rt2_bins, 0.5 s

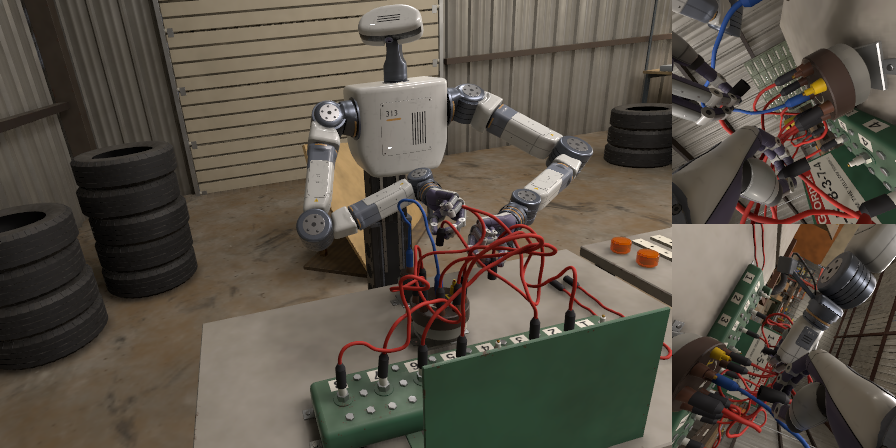R 489 -59 241, 75 -62 -23, 65 76 6, 12, tips 14 31 124, 25 56 126, 7 59 126, -10 43 56, -22 42 51. L 622 -8 213, 92 -34 -21, 34 94 -6, 12, tips 15 -33 125, 24 -60 125, 6 -60 124, -10 -43 55, -22 -42 51. Base. Camera 1393 -488 674, -91 18 -37, 23 97 -9

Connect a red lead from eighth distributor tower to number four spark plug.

0 130 126 130 127 127 128 255 129 128 129 128 128 128 128 127 128 128 128 128 128 128 128 131 121 128 126 126 130 255 128 128 128 128 128 128 128 128 128 128 128 128 128 128 128 128 128 128
